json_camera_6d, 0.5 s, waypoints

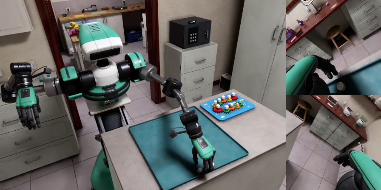R -455 98 892, 7 85 52, 34 48 -81, 96, tips 15 -12 123, 21 106 124, 4 106 125, -13 107 122, -28 104 102. L 252 311 895, 8 85 52, -51 -42 75, 37, tips 15 -21 124, 24 -73 126, 6 -72 126, -10 -41 66, -21 -39 60. Base. Camera 1665, -7 -85 -52
{"right": {"position": [-0.455, 0.098, 0.892], "rotation": [0.939, -0.231, 0.255, 0.337, 0.476, -0.812], "gripper": 0.096, "thumb": [0.015, -0.012, 0.123], "index": [0.021, 0.106, 0.124], "middle": [0.004, 0.106, 0.125], "ring": [-0.013, 0.107, 0.122], "little": [-0.028, 0.104, 0.102]}, "left": {"position": [0.252, 0.311, 0.895], "rotation": [-0.857, 0.324, -0.402, -0.510, -0.418, 0.751], "gripper": 0.037, "thumb": [0.015, -0.021, 0.124], "index": [0.024, -0.073, 0.126], "middle": [0.006, -0.072, 0.126], "ring": [-0.010, -0.041, 0.066], "little": [-0.021, -0.039, 0.060]}, "base": [0.000, 0.000, 0.000]}

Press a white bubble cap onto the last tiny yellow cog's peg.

{"right": {"position": [-0.455, 0.098, 0.892], "rotation": [0.939, -0.231, 0.254, 0.337, 0.476, -0.812], "gripper": 0.096, "thumb": [0.015, -0.012, 0.123], "index": [0.021, 0.106, 0.124], "middle": [0.004, 0.106, 0.125], "ring": [-0.013, 0.107, 0.122], "little": [-0.028, 0.104, 0.102]}, "left": {"position": [0.250, 0.315, 0.901], "rotation": [-0.857, 0.323, -0.402, -0.510, -0.416, 0.753], "gripper": 0.037, "thumb": [0.015, -0.021, 0.124], "index": [0.024, -0.073, 0.126], "middle": [0.006, -0.073, 0.126], "ring": [-0.010, -0.041, 0.066], "little": [-0.021, -0.039, 0.060]}, "base": [0.000, 0.000, -0.001]}
